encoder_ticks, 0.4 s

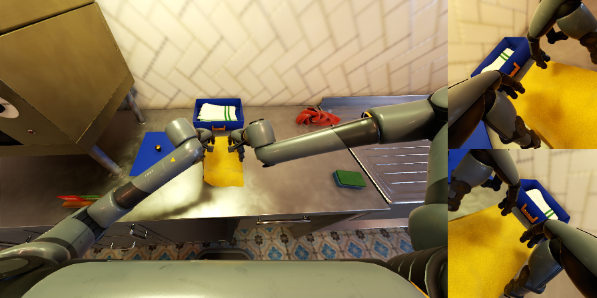R joints 88 62 -110 125 33 -48 91, 520 -55 962, -1 -1 -100, 94 34 -1, 80, tips 17 -1 124, 28 95 125, 6 95 125, -13 40 66. L joints 22 35 -40 122 20 -81 39, 523 74 963, 0 0 -100, -95 33 0, 80, tips 16 2 124, 28 -95 125, 6 -95 125, -13 -40 67. Torso joints 717. Base. Head 0 52. Camera 126 0 1466, 62 0 -78, 0 -100 0
3048,2748,795,3473,2425,1505,3085,80,17,-1,124,28,95,125,6,95,125,-13,40,66,2296,2442,1590,3440,2271,1129,2489,80,16,2,124,28,-95,125,6,-95,125,-13,-40,67,717,0,0,2048,2047,2634

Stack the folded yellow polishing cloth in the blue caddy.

3007,2727,801,3442,2388,1495,3132,79,17,-1,124,28,95,125,6,95,125,-13,40,67,2280,2416,1575,3406,2218,1137,2543,80,17,2,124,28,-95,125,6,-95,125,-13,-40,66,717,0,0,2048,2047,2634
